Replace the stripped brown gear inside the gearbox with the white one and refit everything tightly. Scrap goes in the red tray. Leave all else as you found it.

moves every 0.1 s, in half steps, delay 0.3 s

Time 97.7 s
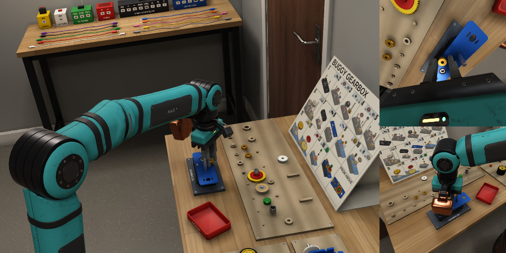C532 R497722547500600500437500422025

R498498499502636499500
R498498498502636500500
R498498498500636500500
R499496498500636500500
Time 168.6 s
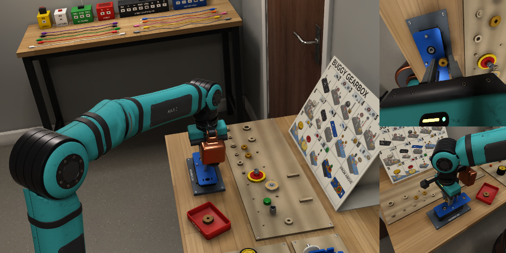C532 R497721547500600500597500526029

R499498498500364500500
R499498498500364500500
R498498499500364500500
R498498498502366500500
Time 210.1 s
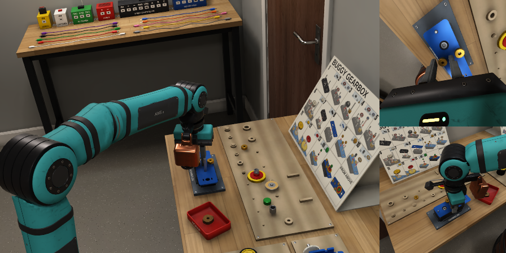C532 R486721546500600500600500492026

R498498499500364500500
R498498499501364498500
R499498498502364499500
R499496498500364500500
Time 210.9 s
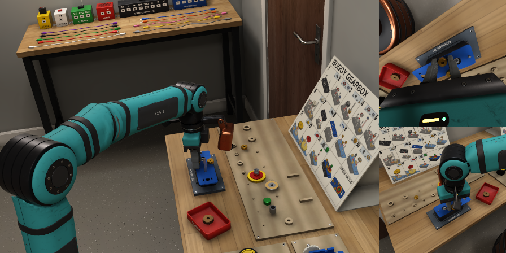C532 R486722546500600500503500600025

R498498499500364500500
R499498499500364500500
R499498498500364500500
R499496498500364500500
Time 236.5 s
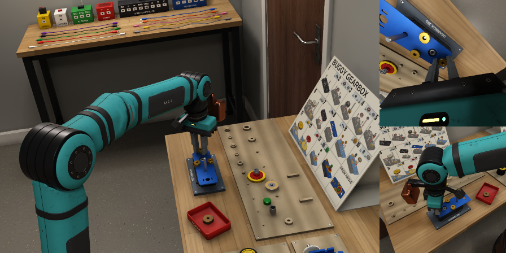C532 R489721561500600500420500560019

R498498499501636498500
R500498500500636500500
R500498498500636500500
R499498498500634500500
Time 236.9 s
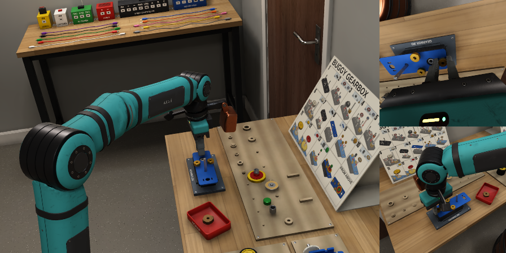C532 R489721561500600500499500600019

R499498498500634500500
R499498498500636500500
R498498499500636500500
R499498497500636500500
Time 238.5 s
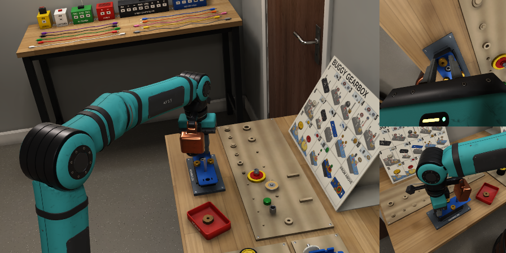C532 R489721561500600500600500505025

R498498499499364497500
R499498499501364499500
R499496498500364500500
R499498498500366500500
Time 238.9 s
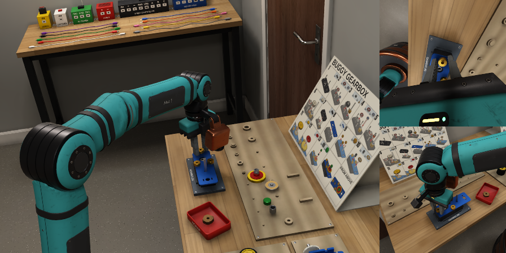C532 R490721561500600500573500569025

R498498498500366500500
R498498498500364500500
R498496498500364500500
R499498497501364498500
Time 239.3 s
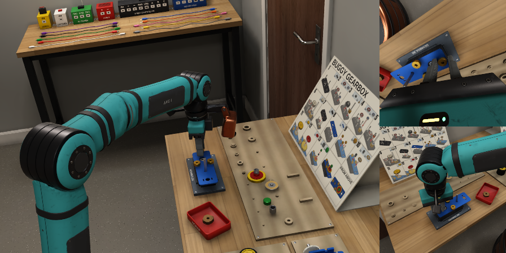C532 R490721561500600500500500600025

R498498499501364498500
R499498499500364500500
R499496498500364500500
R500498500500366500500
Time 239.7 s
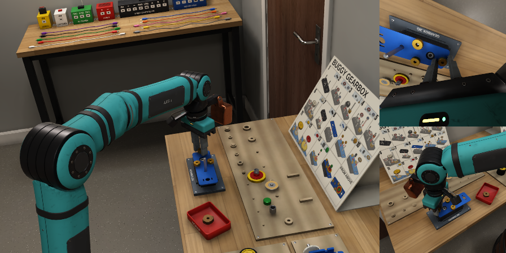C532 R489721561500600500421500562025

R500498498500366500500
R500498498500364500500
R499498498500364500500
R498496499500364500500
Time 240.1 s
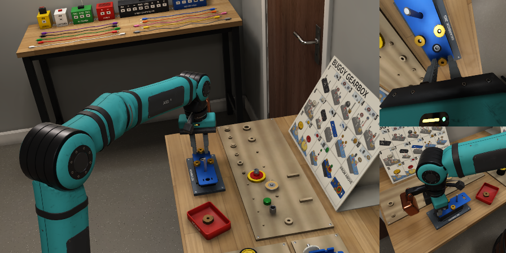C532 R489721561501600500400501495025

R498496499500364500500
R500498500500364500500
R499498498497364499500
R499498498497364499500
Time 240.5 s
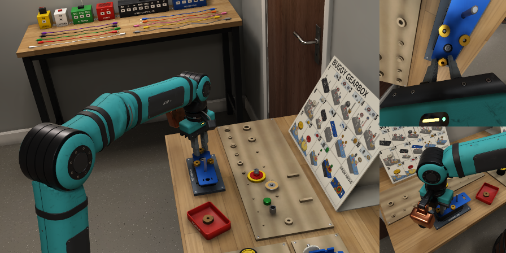C532 R489721561501600501435501424025

R498498498498366500500
R498498500500366500500
R498498499500406500474
R498496499500490500500
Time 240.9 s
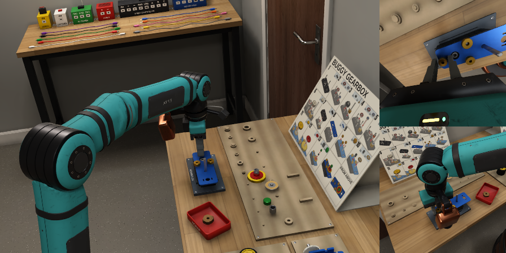C532 R489721561501600500520500402025

R498496499500570500500
R498496499500618500500
R498498499500632500500
R498496499500636500500
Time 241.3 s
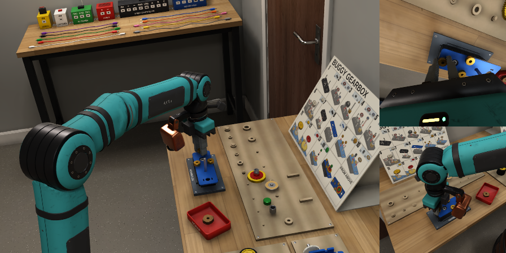C532 R489721561500600500561500421019

R498496500502636500500
R498496500502636500500
R498496499502634499500
R499498498502634499500
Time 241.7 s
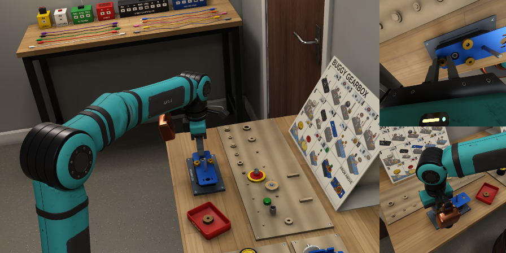C532 R489721561500600500483500402019

R499498498502636499500
R498498499503636500500
R498496499502636501500
R498496499502636501500
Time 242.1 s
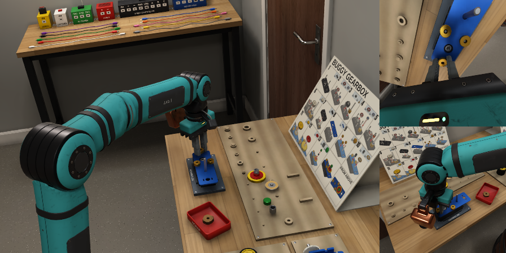C532 R489722561500600500423500436019

R498496500500636500500
R498498500500636500500
R497498499500636500500
R499498498500636500500
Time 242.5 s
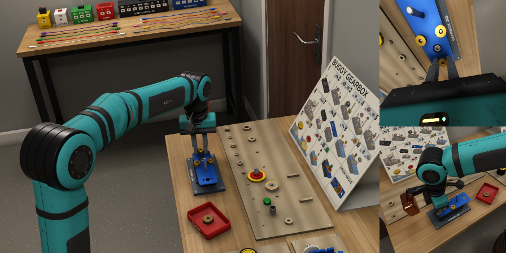C532 R489722561500600500403500522019

R499498499500636500500
R498496499500636500500
R498496499500636500500
R498496500500634500500
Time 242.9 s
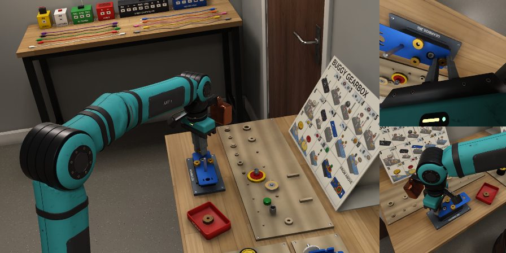C532 R489722561500600500441500581019

R498496500500634500500
R498498500500636500500
R497498499500636500500
R499498498500636500500
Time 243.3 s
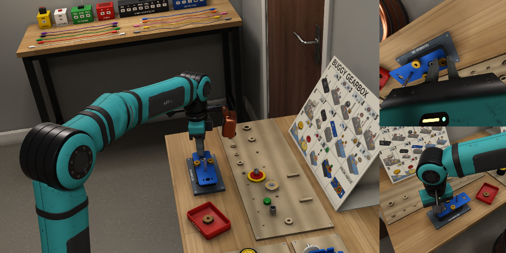C532 R489722561500600500518500598019

R499498499500636500500
R498498499500636500500
R498496499502632501500
R498496500502598500500
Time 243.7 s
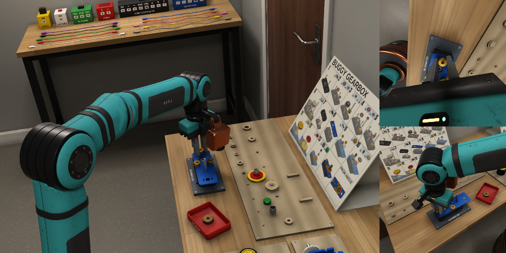C532 R489722561500600500583500555019

R498496500502556500500
hold
hold
R498496499500500500500
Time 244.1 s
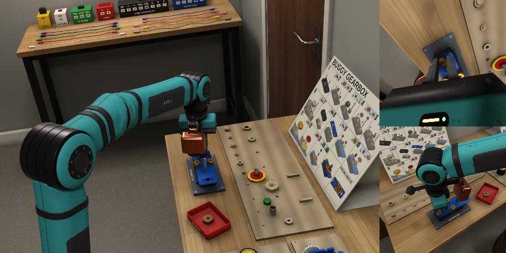C532 R489722561500600500598500479019

hold
hold
R498496501500454500510
R498496501500410500506
R498496500500376500500
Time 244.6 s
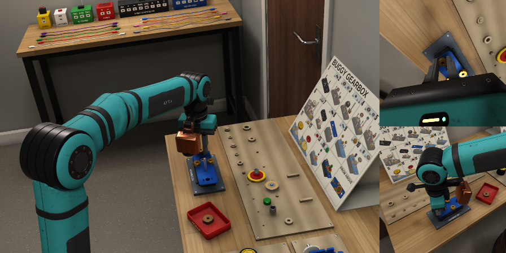C532 R489722561500600500596500474019

R500498498500366500500
R500498498500364500500
R499498497501364498500
R498498499501364498500
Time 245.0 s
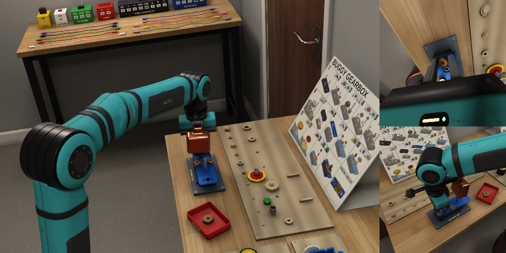C532 R489721561500600500599500515025

R497498497500364497500
R499498498499364498500
R499498498500366500500
R500498498500366500500
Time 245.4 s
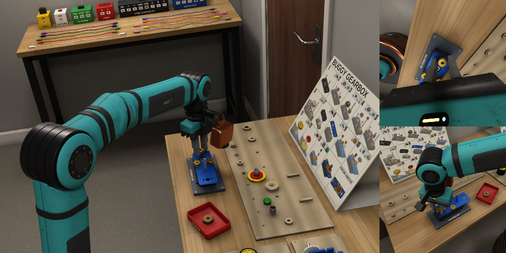C532 R489722561500600500549500587025

R498498498500364500500
R498498498500364500500
R498496499500364500500
R498496499500364500500
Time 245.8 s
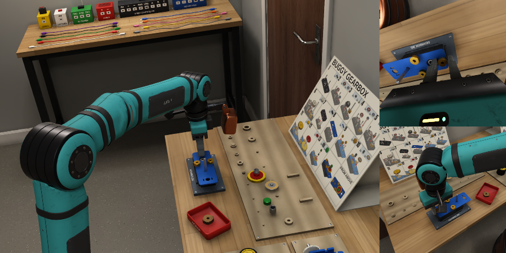C532 R490722561500600500471500596025

R499496499500364500500
R499498498500364500500
R499498498500366500500
R500498498500366500500
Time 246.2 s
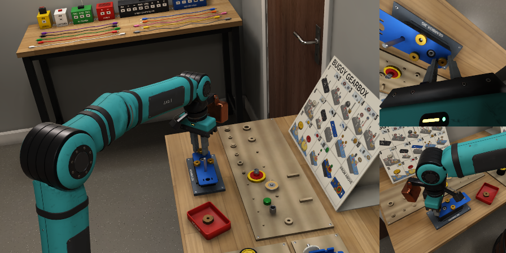C532 R489722561500600500415500553025

R500498498500364500500
R498498500500364500500
R498498499500364500500
R498498499500364500500
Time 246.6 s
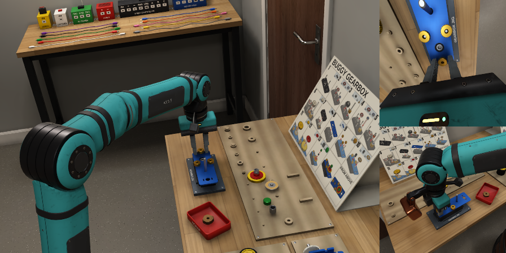C532 R489722561501600500406500466025

R499498498500364500500
R499496498500364500500
R499496498500364500500
R500496500498366500500
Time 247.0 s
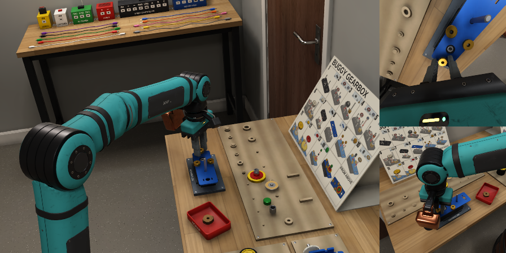C532 R489722561501600500460501408025

R500498500498366500500
R498498499498406499474
R499498497500490500500
R498498499500570500500
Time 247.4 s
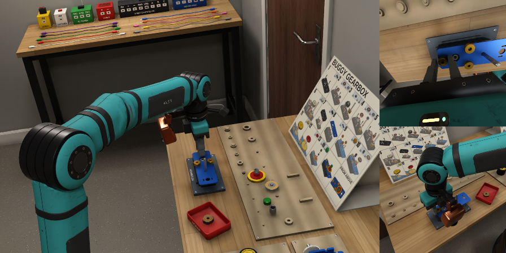C532 R489721561500600501530501405025

R498498499500618500500
R498498499500632500500
R498498499502636501500
R498498500502636500500
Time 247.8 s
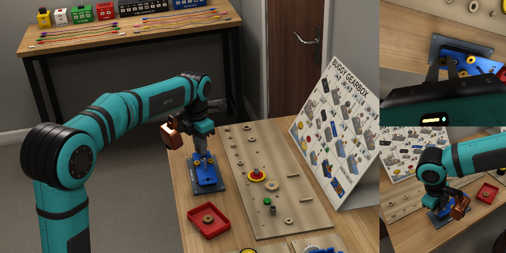C532 R490722561500600500542500409019

R498498500502636500500
R498498501502636499500
R498498501502636499500
R497498500502636499500
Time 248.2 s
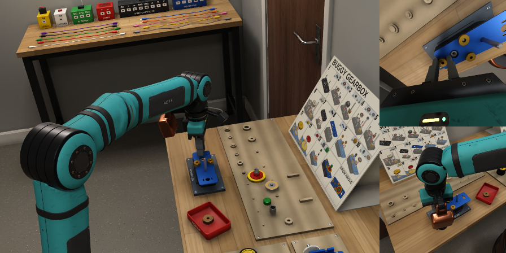C532 R490722561500600500473500404019

R497498500501636498500
R497498501503636499500
R498498501502636499500
R498498502502636500500
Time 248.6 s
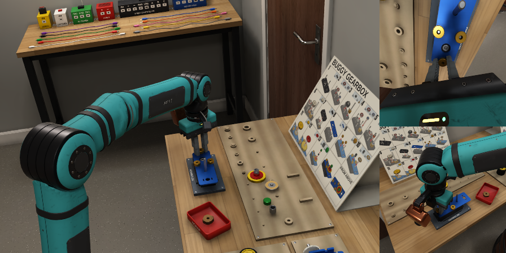C532 R490722561500600500412500453019

R498498502502636500500
R498498501502636499500
R498498501502636499500
R499498501500636500500
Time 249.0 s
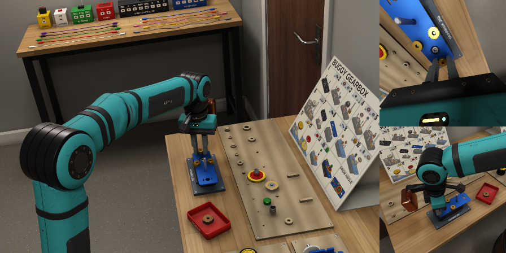C532 R489722561500600500409500541019

R500498500500636500500
R500498500500636500500
R500498500500636500500
R500498500500636500500
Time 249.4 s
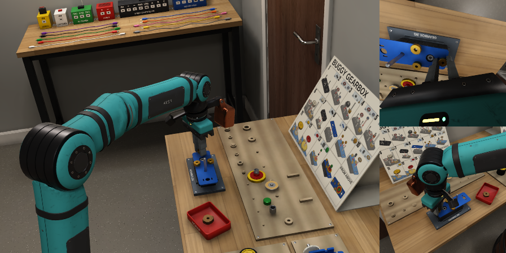C532 R489722561500600500458500591019

R500498500500636500500
R500498500502636499500
R499498498502636499500
R499498499500636500500
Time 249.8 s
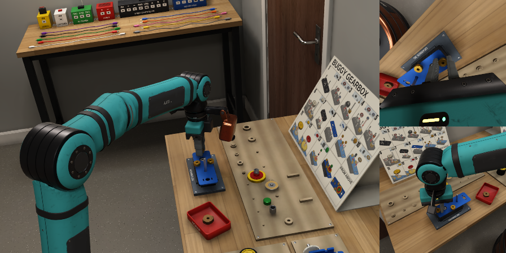C532 R489722561500600500546500589019

R498498499500636500500
R498498499500632500500
R498498498500598500500
R498498498500554500500
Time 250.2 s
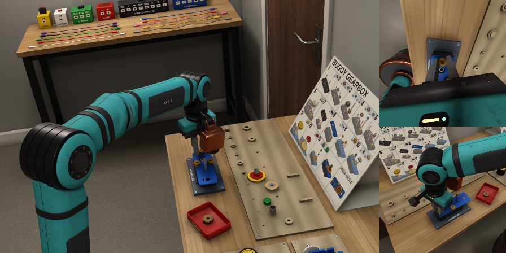C532 R489722561500600500593499537019

R498498498500520500500
hold
hold
hold
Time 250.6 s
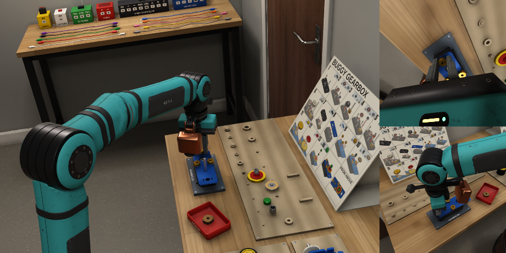C532 R490722561501600500597499476019

R499498498500456500510
R499498498500410500506
R500498498500376500500
R498496500500366500500
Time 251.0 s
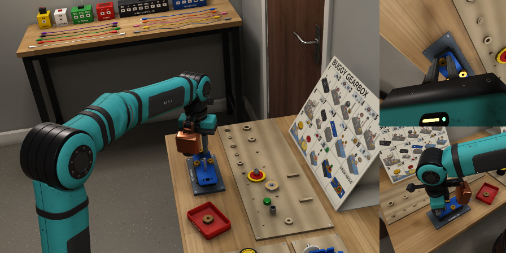C532 R490722561501600500597499474019

R498496500500364500500
R498498499500364500500
R499498497500364500500
R499498499500364500500
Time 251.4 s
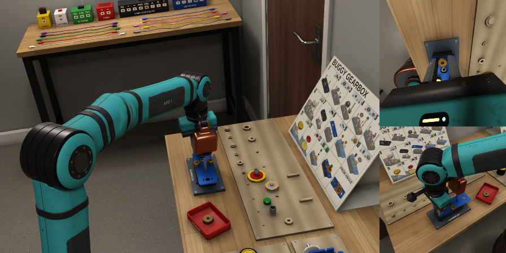C532 R490722561500600500594500534025

R499498498500364497500
R499498498501364497500
R498498498500366500500
R498496498500366500500
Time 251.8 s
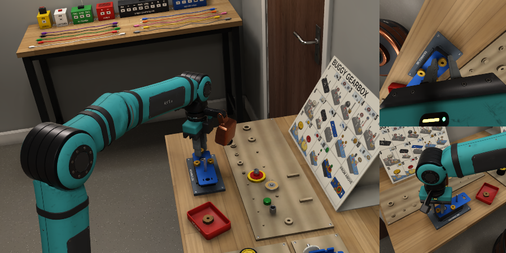C532 R490722561500600500530500595025

R498496498500364500500
R499496497500364500500
R499498497500364500500
R500498500500364500500
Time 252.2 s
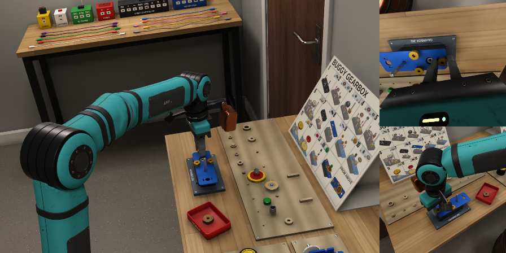C532 R489722561500600500461500592025

R499498498500364500500
R499498498500364500500
R498498498500366500500
R498498500500366500500
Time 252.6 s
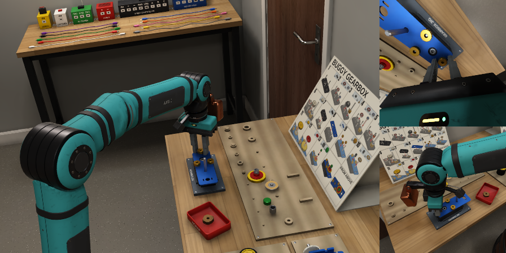C532 R490722561500600500406500535025

R498496500500364500500
R500496500500364500500
R500498497500364500500
R499498498500364500500
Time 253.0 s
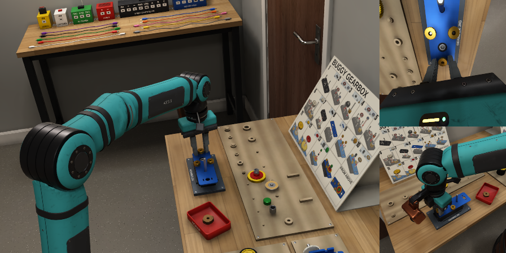C532 R489722561501600500415501448025

R499498498500364500500
R499496498498364501500
R500498498498366500500
R500498500498366500500
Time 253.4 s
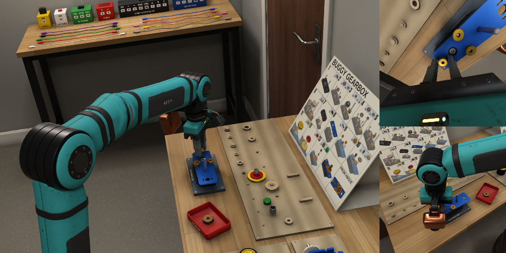C532 R489722561500600501480501402025

R498498499500406500474
R498498499500490500500
R498498499500570500500
R498498499500618500500
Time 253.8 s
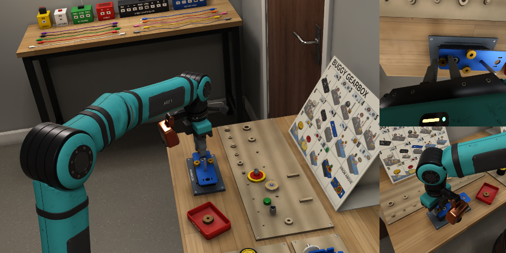C532 R490722561500600500556500417024

R498498499500632500500
R498498499500636500500
R498498500502636500500
R498498500502636500500
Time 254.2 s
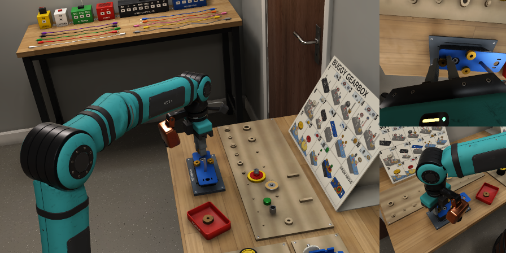C532 R490722561500600500533500405019

R498498501502634499500
R498498501502634499500
R498498501502636499500
R499498502501636498500
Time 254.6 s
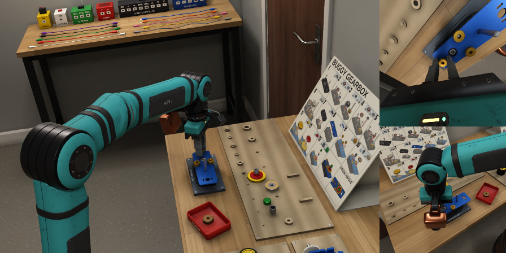C532 R490722561500600500445500416019

R499498502503636499500
R499498502502636499500
R498498502502636498500
R498498502502636498500
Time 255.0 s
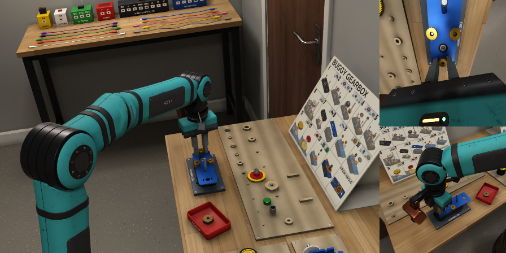C532 R490722561500600499402500482019

R499498503502636499500
R499498503502636499500
R501498501501636499500
R500498500501636498500
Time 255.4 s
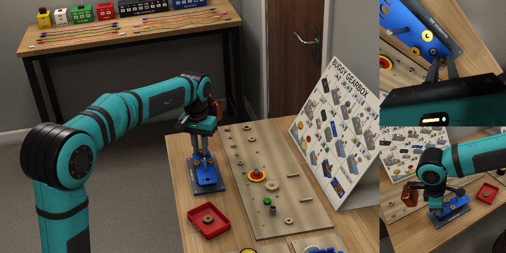C532 R489722561500600500414500550019

R500498500501636498500
R500498500500636500500
R500498500500634500500
R500498500502634500500
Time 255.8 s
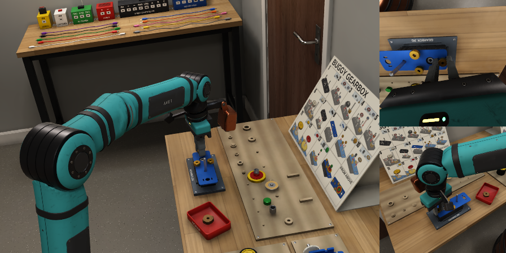C532 R489722561500600500487500599019

R500498500502636499500
R500498500500636500500
R500498500500636500500
R500498500500636500500
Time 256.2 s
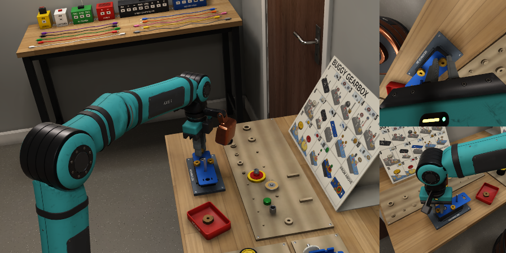C532 R489722561500600500555500584019

R501498498500632500500
R498498498500600500500
R498498498500556500500
hold
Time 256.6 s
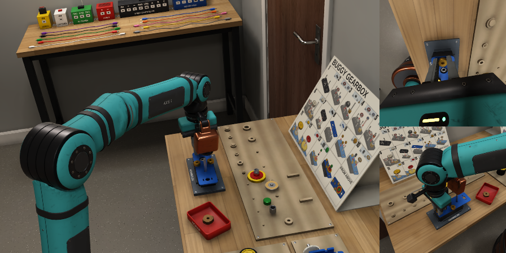C532 R489722561500600500600500508019

hold
hold
hold
R499498498500454500510
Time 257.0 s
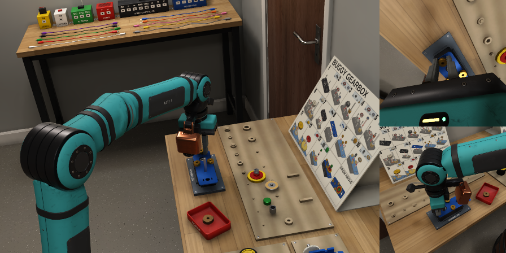C532 R490722561500600500597500474019

R499498498500410500506
R500498498500376500500
R498496498500368500500
R498496500500366500500
